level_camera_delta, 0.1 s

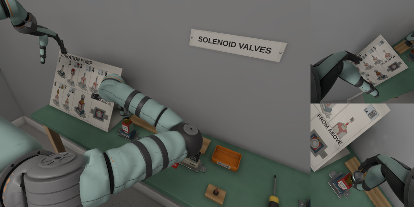R -116 488 619, 0 100 0, 34 0 94, 34, tips 12 15 105, 20 61 105, 6 62 105. L -354 248 633, 0 100 0, -34 0 -94, 81, tips 13 10 103, 18 -89 104, 3 -90 105. Base. Camera 617, 1 58 81, 100 -1 0

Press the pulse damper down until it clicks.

R500482495500500500510t501495500i500506500m500506500 L500500500
